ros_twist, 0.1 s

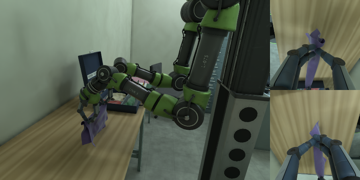R 536 -89 981, 10 2 -99, -99 2 -10, 0, tips 0 -5 145, 12 3 145, -12 1 146. L 529 132 981, 10 -1 -100, 99 7 10, 0, tips 0 11 146, 12 -6 146, -12 -4 147. Base. Camera 219 775 1356, 15 -94 -31, -98 -17 5

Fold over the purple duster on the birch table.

right_twist: {linear: {x: -0.070, y: -0.003, z: 0.045}, angular: {x: -0.01, y: -0.09, z: -0.03}}
right_gripper: {position: 0.000}
right_thumb: {thumb_x: 0.000, thumb_y: 0.000, thumb_z: 0.000}
right_index: {index_x: 0.000, index_y: 0.000, index_z: 0.000}
right_middle: {middle_x: 0.000, middle_y: 0.000, middle_z: 0.000}
left_twist: {linear: {x: -0.058, y: -0.001, z: 0.046}, angular: {x: 0.03, y: -0.10, z: -0.02}}
left_gripper: {position: 0.000}
left_thumb: {thumb_x: 0.000, thumb_y: 0.000, thumb_z: 0.000}
left_index: {index_x: 0.000, index_y: 0.000, index_z: 0.000}
left_middle: {middle_x: 0.000, middle_y: 0.000, middle_z: 0.000}
cmd_vel: {linear: {x: 0.000, y: 0.000}, angular: {z: 0.00}}
